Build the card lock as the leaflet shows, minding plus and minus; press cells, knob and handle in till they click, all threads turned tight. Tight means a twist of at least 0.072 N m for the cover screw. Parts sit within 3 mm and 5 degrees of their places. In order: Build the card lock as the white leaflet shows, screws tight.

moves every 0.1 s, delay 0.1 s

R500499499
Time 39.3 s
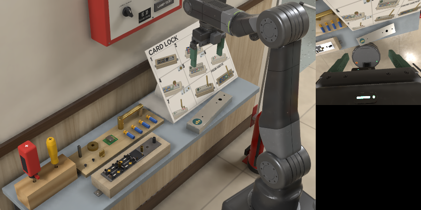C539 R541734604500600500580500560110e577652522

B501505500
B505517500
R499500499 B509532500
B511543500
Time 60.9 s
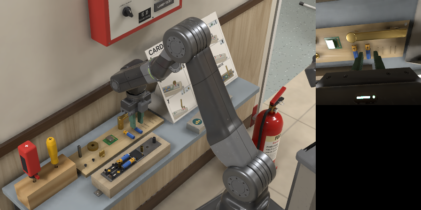C539 R479792583500600500568500573027e518669530

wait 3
R501499499
hold
hold
R500503499
R500507499
R500509499
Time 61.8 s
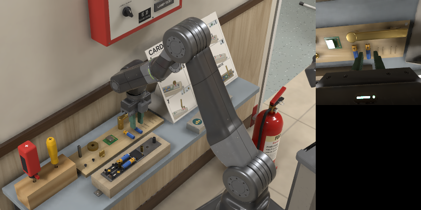C539 R479793583500600500568500574027e517669530

R501508499
R501508500
R501507500
R501504499
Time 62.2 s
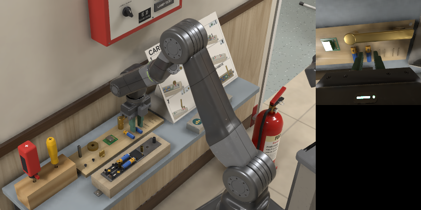C539 R479797583500600500568500574027e515671532

R501501499
hold
R500499500500500500472
hold
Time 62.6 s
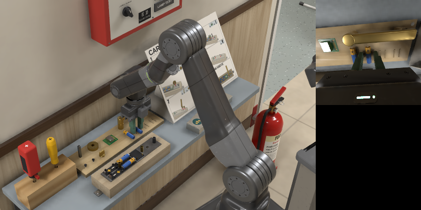C539 R479798583500600500568500574027e515671532

hold
R501500499
hold
hold
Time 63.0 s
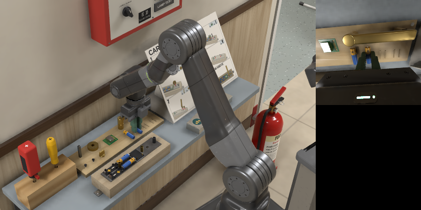C539 R479798583500600500568500574012e515671532

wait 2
R500491498500495501500
R499482494500489501500
R495480482500482500500
R490484468500474499500
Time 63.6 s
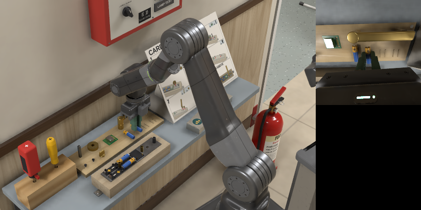C539 R478793581500600500558500581012e517668527

R485486456500467500500
R483488448500463500500
R483489444500461500500
R483489445500460500500
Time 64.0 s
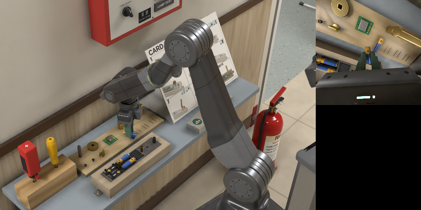C539 R471788561500600501510499600012e519663514

R483490449499463500500
R485491453499467500500
R487492459499471500500
R489493464499474501500
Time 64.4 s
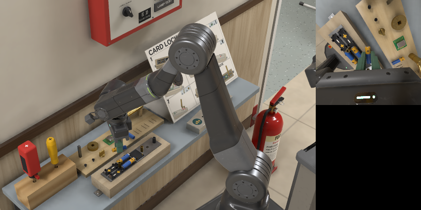C539 R464784538501600501456500590012e520660503

R491496471499479501500
R493500477500483500500
R496506486500487500500
R499509495500491500500
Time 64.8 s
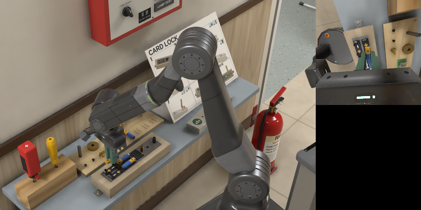C539 R460783526500600501431500572012e520660498

R501506499
R501502500
hold
hold
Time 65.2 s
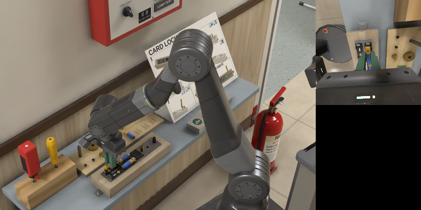C539 R460786526500600500427500568012e518660498

hold
hold
hold
R501499501
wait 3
R501500500
R501502500
R501504500
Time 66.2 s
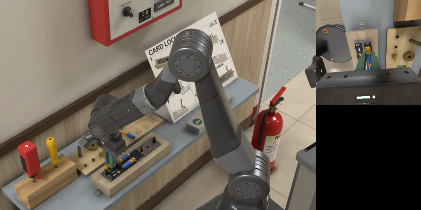C539 R460786526500600500427500568012e518660498

R501504500
R501504499
R501505499
R501505500
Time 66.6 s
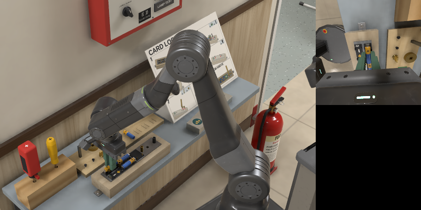C539 R460788526500600501427500568012e516661499

R501504500
R501505500
R501507500
R501506500
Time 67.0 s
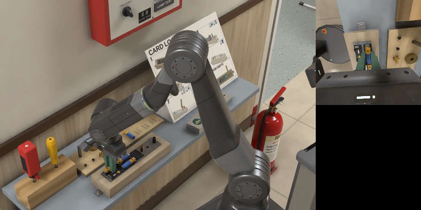C539 R460790526500600501427500568012e515662499

hold
hold
R501502500500499500510
R501500500500499500505
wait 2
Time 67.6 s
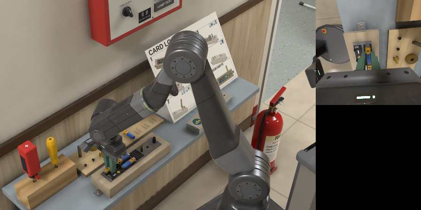C539 R460790526500600501427500568012e515662499

hold
hold
hold
R501491500
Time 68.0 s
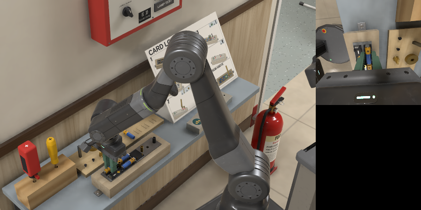C539 R460790526500600501426500568017e515662499

R502482502500503500510
R504481513500514500500
R507486526499526500500
R510494536499534501500
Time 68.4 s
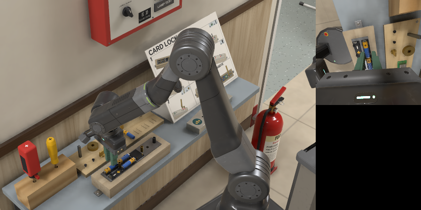C539 R461783532500600500442500582023e520660501

R512501542500538500500
R512505545501539500500
R512507544501538500500
R512510542500537500500
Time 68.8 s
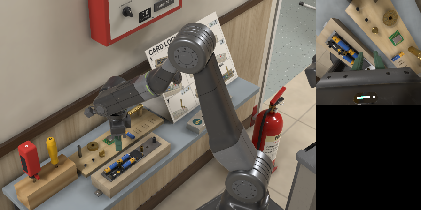C539 R466785551500600500498500600027e519662510

R511511541500536500500
R510511537501533500500
R508509532501529500500
R507507526500524500500
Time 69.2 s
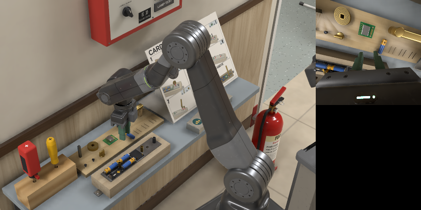C539 R470790568500600500548500588027e516666520

R507505521500519500500
R505504515501515500500
R504503511501510500500
R502502505500505500500
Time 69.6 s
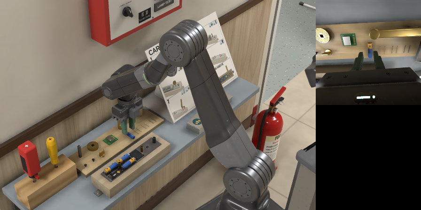C539 R472792576500600500567500574027e515668525

R501500501
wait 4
R501500499
hold
hold
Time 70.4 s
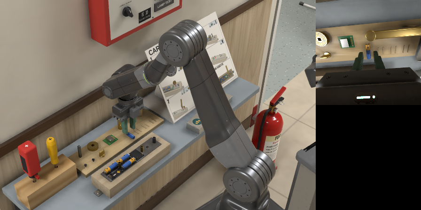C539 R472792576500600500568500573027e515669525

R500499499
hold
R501500500
R501503500
R501507499
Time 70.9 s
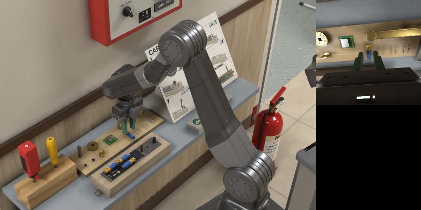C539 R472793576500600500568500573027e514669526

R501508499
R501508500
R501508500
R501508500
